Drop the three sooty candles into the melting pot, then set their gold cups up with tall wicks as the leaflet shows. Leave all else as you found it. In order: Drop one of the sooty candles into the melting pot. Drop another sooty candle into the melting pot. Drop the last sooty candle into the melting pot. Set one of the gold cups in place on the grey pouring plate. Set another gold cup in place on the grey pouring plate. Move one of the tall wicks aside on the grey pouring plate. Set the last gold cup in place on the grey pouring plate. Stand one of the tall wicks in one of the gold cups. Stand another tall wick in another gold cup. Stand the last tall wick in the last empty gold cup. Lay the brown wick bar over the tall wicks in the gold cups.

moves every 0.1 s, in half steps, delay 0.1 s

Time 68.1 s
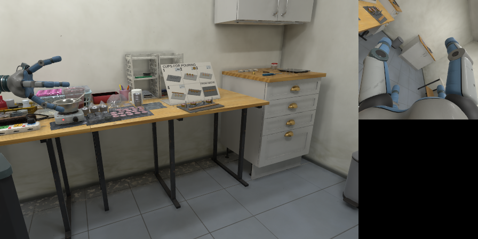C518 R388531464598507520521485403161t500407658i593500658m500593658r407500658e308486410

hold
B500500499
B500500495
B500500489
B500500483
B500500479
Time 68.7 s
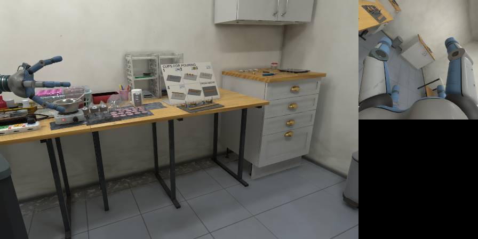C518 R389531463598507519520485403161t500407658i593500658m500593658r407500658e309486411

B500500474
B500500469
R502500500 B500500465
B500500461
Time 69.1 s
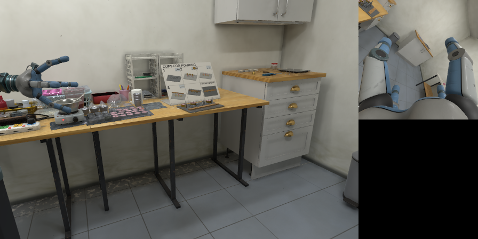C518 R397531461599507511512485402161t500407658i593500658m500593658r407500658e313486415

B500500456
B500500451
B500500447
B500500444
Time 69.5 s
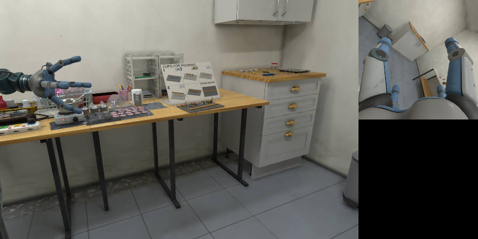C518 R410531455600507498499485401161t500407658i593500658m500593658r407500658e321486421

B500500440
B500500436
B500500433
R500500498 B500500430
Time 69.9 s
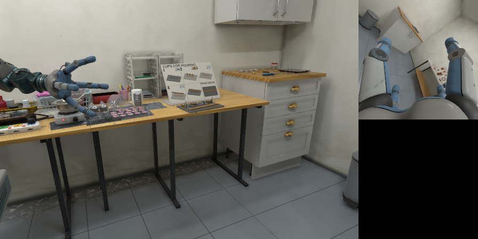C518 R427531445598507479481485403161t500407658i593500658m500593658r407500658e333486428

B500500427
B500500424
R502500500 B500500422
B500500420
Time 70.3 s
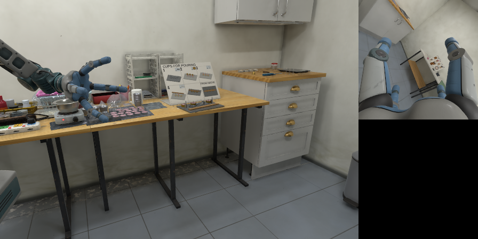C518 R444531428591507458460485410161t500407658i593500658m500593658r407500658e348486432

B500500418
B500500417
B500500416
B500500415
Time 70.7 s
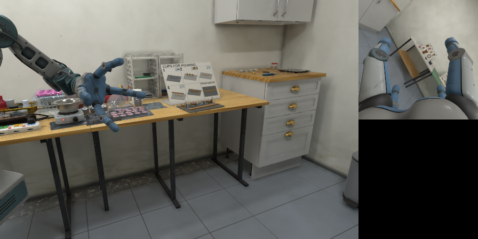C518 R459531405577507437439485423161t500407658i593500658m500593658r407500658e367486433

B500500414
B500500414
B500500414
B500500415
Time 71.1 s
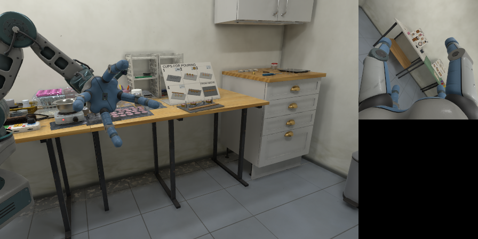C518 R467531378559507419421485441161t500407658i593500658m500593658r407500658e386486429

B500500415
B500500416
B500500418
B500500420
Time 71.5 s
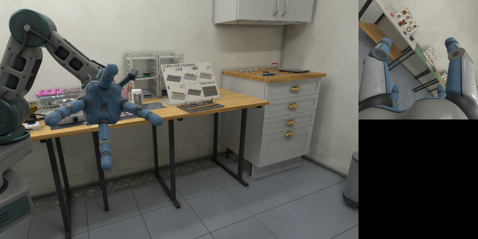C518 R469531350536507407408485464161t500407658i593500658m500593658r407500658e403486421

B500500422
B500500424
B500500426
B500500429
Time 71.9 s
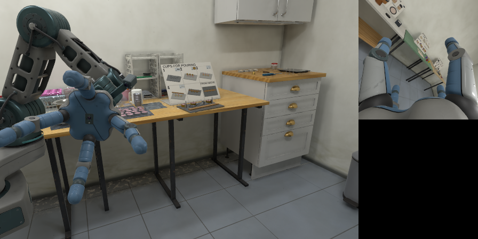C518 R463531325513507401402485487161t500407658i593500658m500593658r407500658e416486409

B500500433
B500500436
B500500439
B500500443
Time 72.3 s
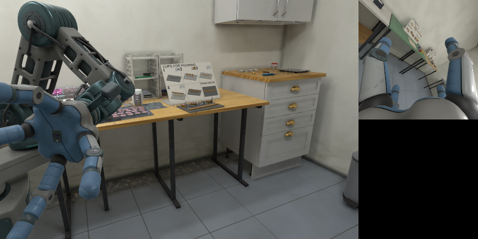C518 R454531305492507401401485507161t500407658i593500658m500593658r407500658e426486397

R500500502 B500500448
B500500452
B500500456
B500500460
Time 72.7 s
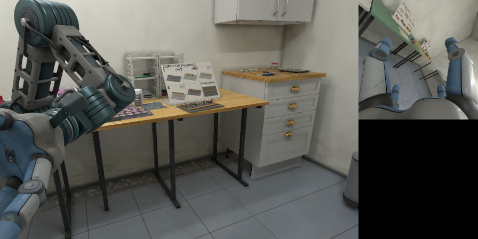C518 R444531291475507403404485523161t500407658i593500658m500593658r407500658e431486386

B500500465
B500500469
R502500500 B500500474
B500500479
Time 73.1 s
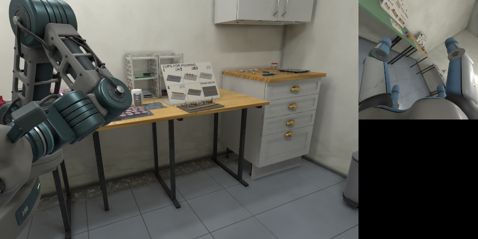C518 R435531282465507407407485534161t500407658i593500658m500593658r407500658e433486378

B500500485
B500500490
B500500495
B501500500
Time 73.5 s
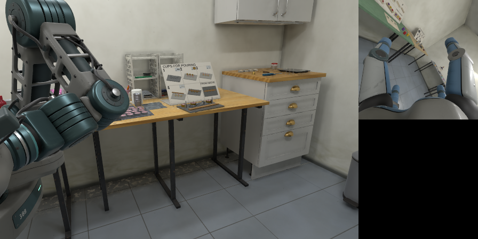C518 R432531278460507409409485539161t500407658i593500658m500593658r407500658e434486374

B506500505
B512500511
B518500517
B524501523
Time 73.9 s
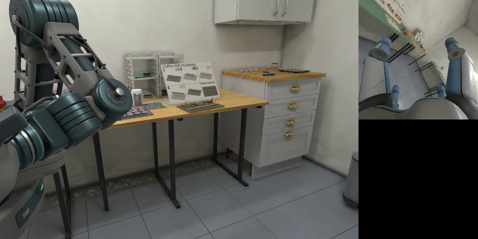C518 R435531279461507408409485538161t500407658i593500658m500593658r407500658e437486375

R502500502 B530501528
B536501532
B542501536
B547502541
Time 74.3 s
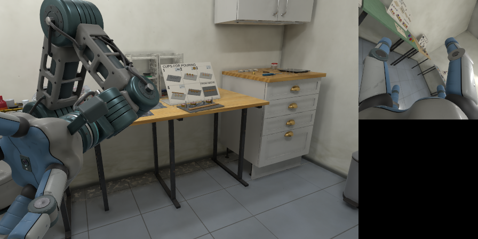C518 R454531289469507405406485530161t500407658i593500658m500593658r407500658e447486385

B551502546
B555503549
B559503552
R502500502 B563503554
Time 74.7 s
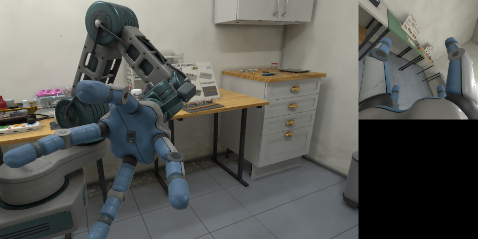C518 R484531309482507402403485517161t500407658i593500658m500593658r407500658e464486403

B565503556
B567504560
B570504562
B571504562
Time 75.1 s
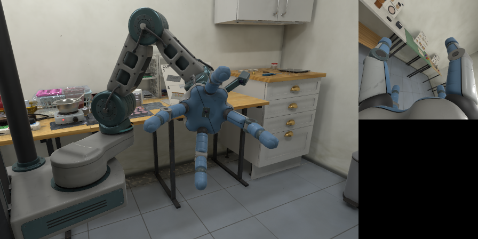C518 R518531341500507400401485499161t500407658i593500658m500593658r407500658e483486430

B572504562
R498498500 B572505563
B571504562
B570504560
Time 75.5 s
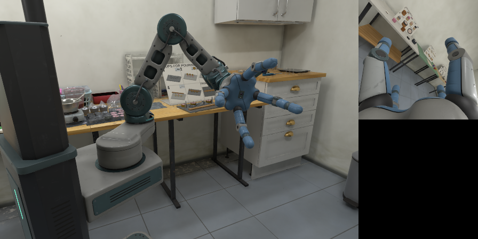C518 R549531382519507402403485480161t500407658i593500658m500593658r407500658e497486462

B569504560
B567504560
B565504556
B561504553
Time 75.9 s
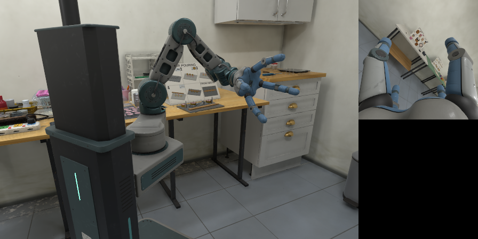C518 R571531427537507408409485462161t500407658i593500658m500593658r407500658e504486495

B558503550
B554503545
B549503542
B544502538
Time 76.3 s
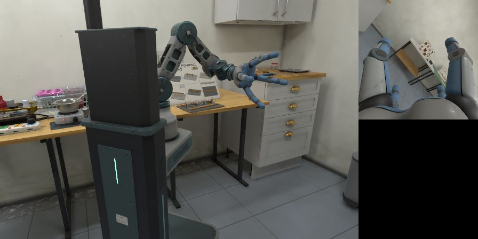C518 R582531467552507415416485448161t500407658i593500658m500593658r407500658e505486524

B539502533
B534502529
B529502524
R500500498 B522501517
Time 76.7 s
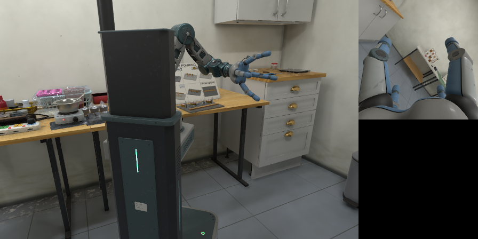C518 R586531496561507421422485439161t500407658i593500658m500593658r407500658e503486544

R501500496 B516501511
B510501507
hold
hold
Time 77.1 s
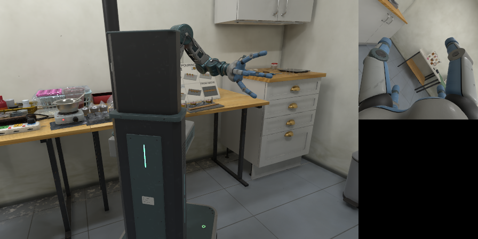C518 R587531508564507424425485436161t500407658i593500658m500593658r407500658e502486552

hold
hold
B500500500
Ri505500498r495500498
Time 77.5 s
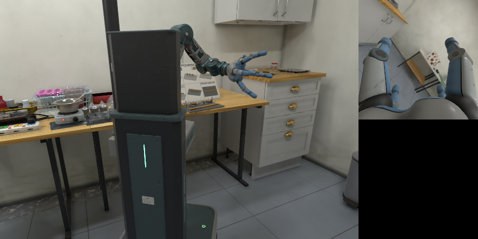C518 R587531507564507424425485436161t500407658i593500658m500593658r407500658e502486552

Ri515500493r485500493
Ri525500485r475500485
hold
Ri514500490r486500490
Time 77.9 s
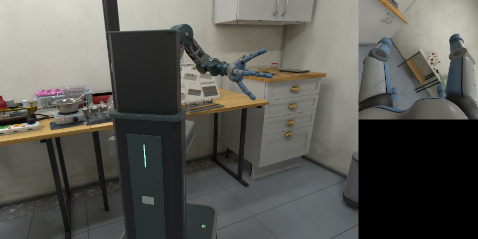C518 R587531507564507423425485436161t500407658i607500651m500593658r393500651e502486552

Ri510500492r490500492
hold
hold
R500504502505496505500t500506500m500494500
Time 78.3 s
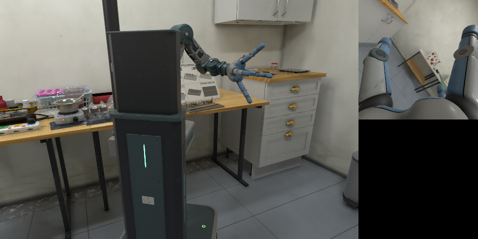C518 R587531507564507424425485436161t500407658i623500639m500593658r377500639e502486552

R501510504513492510500t500512500m500488500
R499516506520488515500t500511500m500489500
R501524510525484520500t500511499m500489499
R500524516527482522500t500511500m500489500
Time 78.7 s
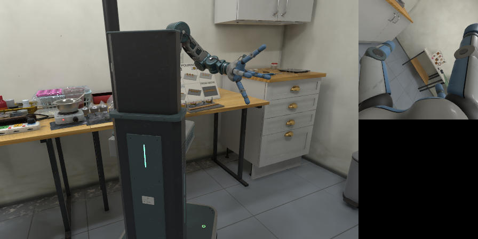C518 R587533508567517428429486431146t500418658i624500638m500583658r376500638e497483549

R497524520527480522500t500511500m500489500
R496522526527478522500t500512500m500489500
R494520527527478520500t500511500m500489500
R491520531525478522500t500512500m500489500
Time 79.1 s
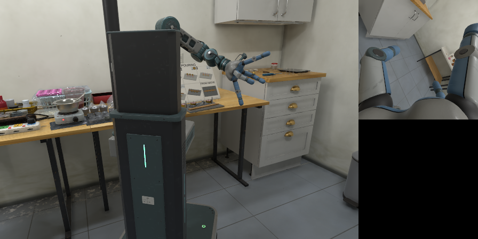C518 R587539513572540443442490419120t500432658i624500638m500570658r376500638e485478540

R489520533525476522500t500512500m500489500
R486518538523474522500t500512500m500489500
R482516542521474523500t500512500m500488500
R477518547521474523500t500512500m500488500
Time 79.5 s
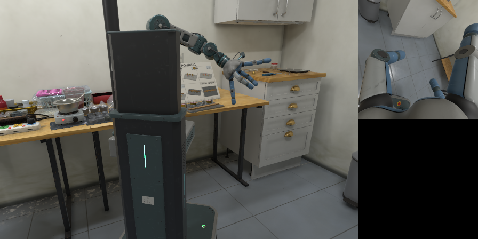C518 R585544520572559464457497410091t500447658i624500638m500557658r376500638e475477535

R473518548519474523500t500512500m500488500
R467520556517472525500t500513500m500487500
R464520565515472524500t500513500m500487500
R458522577513470524500t500513500m500487500
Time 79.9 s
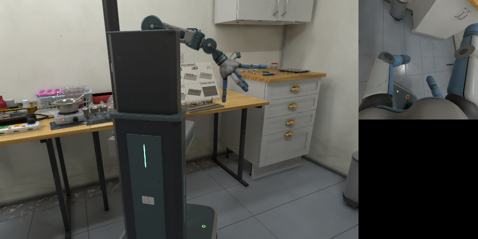C518 R579548532565574486476503403061t500463658i624500638m500543658r376500638e468478534

R453522586511470522500t500513500m500487500
R450520594508468517500t500513500m500487500
R447518597506468515500m500487500
R447516599504470513500t500506499m500487499
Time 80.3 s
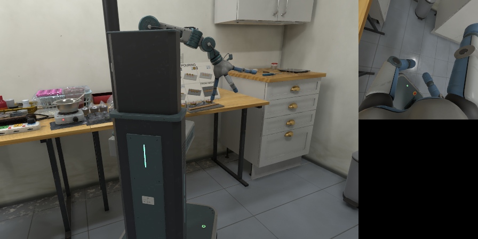C518 R569553550555584505497508400028t500480658i624500638m500527658r376500638e465478533

R447514599502470510500t500505498m500494497
R443514597501470508500t500513494i497500502m500484491r503500502
R441512594501470506500t500502499i499500500m500495498r501500500
R439514594501472508500t500507496i497500503m500486493r503500503
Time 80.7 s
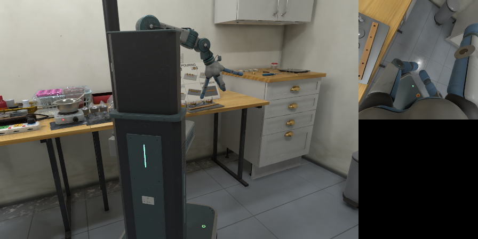C518 R557556571546587517518510402005t500489655i623500639m500514655r377500639e465478531

R439514594499472510500t500512492i495500504m500478487r505500504
R437516594496472512500t500516489i493500505m500476483r507500505
R436518592496472514500t500494504i503500497m500507506r497500497
R434520591492472513500t500500501i503500497m500499500r497500497
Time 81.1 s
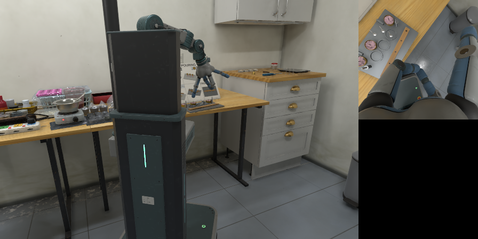C518 R544559591536590524537510407000t500493653i618500643m500506652r382500643e468477532

R434520589490472513500t500508496i499500501m500488493r501500501
R432522589488474514500t500496502i502500498m500506503r498500498
R428522586486476514500i504500497m500507504r496500497
R427522584482476511500
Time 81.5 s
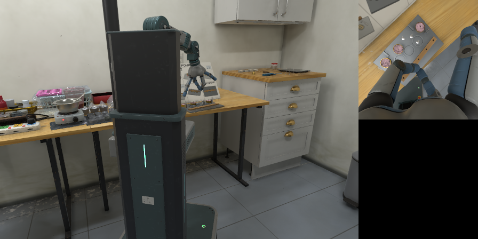C518 R530564610522595522553507416000t500491655i619500642m500507654r381500642e475478541

R428522576480478511500
R443520558482482511500
R462516537487488508500
R481508517493494505500
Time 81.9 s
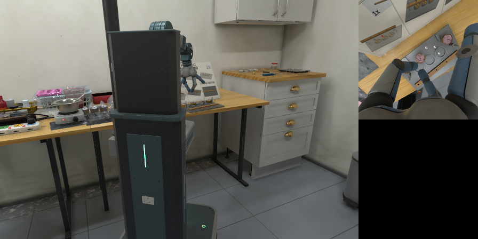C518 R515568625511599511565501424008t500486657i624500638m500513657r376500638e479482556

hold
hold
hold
hold
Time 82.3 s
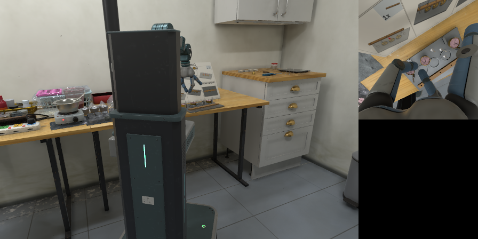C518 R512569627509599508567500426008t500486657i624500638m500513657r376500638e480484559

R510502489
R517506480500502500500
R522518475
R520530477
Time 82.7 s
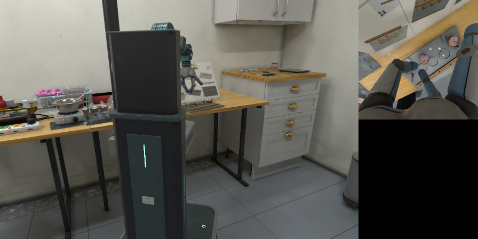C518 R514570625509599508567500425008t500486657i624500638m500513657r376500638e480483558

R513532484
R505526493
R500516498
hold
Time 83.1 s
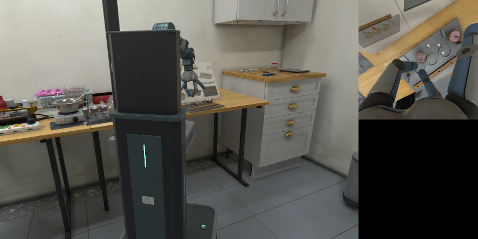C518 R517576622509599508566500425008t500486657i624500638m500513657r376500638e481483557

hold
hold
R507510507
R516522513e507516521
R518532515e510518526
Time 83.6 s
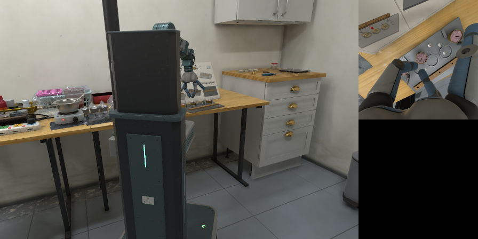C518 R517577622509599508566500425008t500486657i624500638m500513657r376500638e482484558

R514534512e515514522
R511532510
R507528505
hold
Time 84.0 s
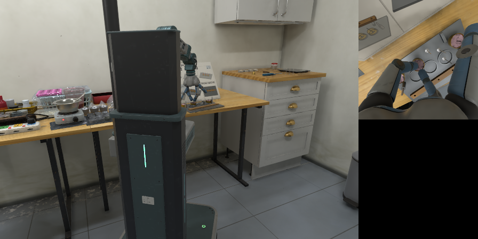C518 R521584625509599508566500425008t500486657i624500638m500513657r376500638e485487563

R500504500
hold
Rt500505500m500496500
hold
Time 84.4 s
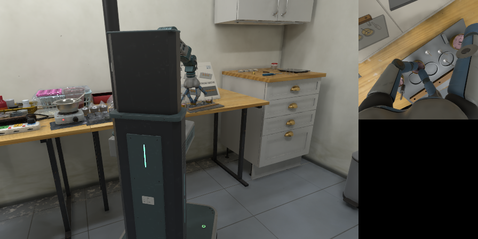C518 R521586625509599508566500425008t500486658i624500638m500513657r376500638e485487564

Rt500505500m500495500
Rt500505500m500495500
Rt500502499i499500501m500498499r501500501
Ri497500503r503500503
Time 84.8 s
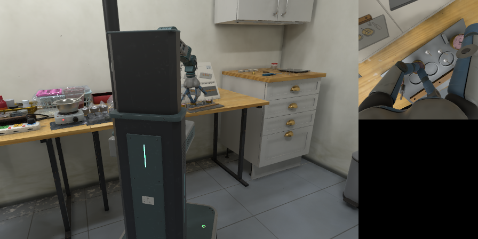C518 R521586625509599508566500425000t500492658i624500638m500509658r376500638e485487564

Ri496500504r504500504
Rm500498498
Rt500501499i499500501r501500501
hold
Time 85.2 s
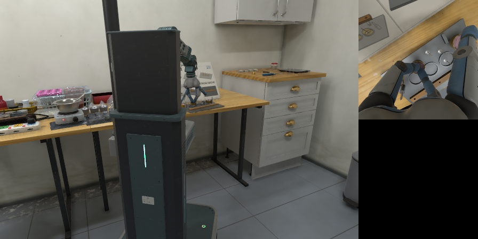C518 R521586625509599508566500425000t500491657i621500641m500510657r379500641e485487564

hold
hold
R500482500
R500466500
R500458500
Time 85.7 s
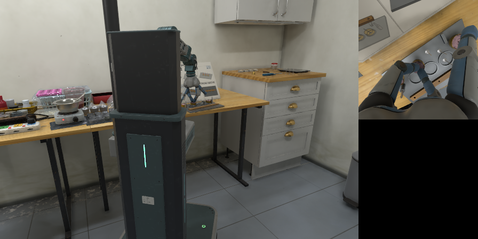C518 R521584625509599508566500425000t500491657i621500641m500510657r379500641e485487564

R500464500
R502478500
hold
R500500500
